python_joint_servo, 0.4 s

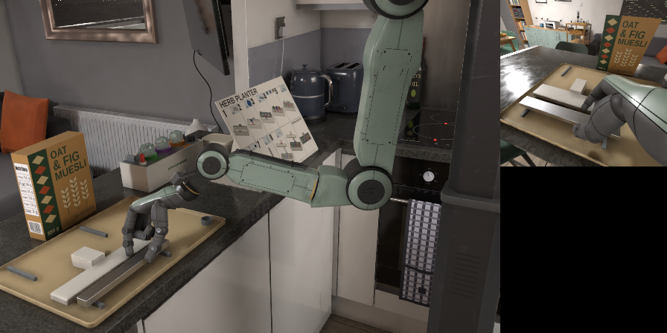R joints -28 -1 107 6 -60 36, 527 308 42, -1 51 -86, 100 2 0, 21, tips 19 28 149, 20 84 150, 8 53 89, -14 48 80. Torso joints 773. Base. Camera -173 976 603, 48 -80 -37, -86 -50 -4
arm.servo_j([-0.486, -0.014, 1.871, 0.105, -1.052, 0.635])
arm.gripper.move(0.021)
arm.move_thumb(0.019, 0.028, 0.149)
arm.move_index(0.020, 0.084, 0.150)
arm.move_middle(0.008, 0.053, 0.089)
arm.move_ring(-0.014, 0.048, 0.080)
torso.move(0.773)
base.move(0.000, 0.000, 0.000)

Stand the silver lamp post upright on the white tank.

arm.servo_j([-0.488, -0.021, 1.841, 0.103, -1.014, 0.632])
arm.gripper.move(0.022)
arm.move_thumb(0.020, 0.028, 0.149)
arm.move_middle(0.008, 0.052, 0.089)
arm.move_ring(-0.014, 0.048, 0.079)
